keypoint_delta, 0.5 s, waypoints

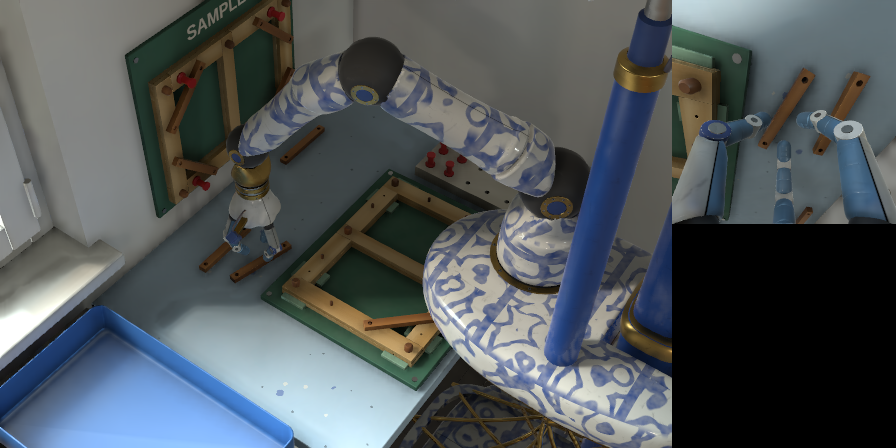R -146 1320 1197, 1 100 0, -64 1 77, 35, tips 0 -26 146, 22 12 146, -22 13 146. Base. Camera 1352, 0 72 69, 100 0 0

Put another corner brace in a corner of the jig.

R500512500501501498494500503t500500500i501500500m500500501 B500500500
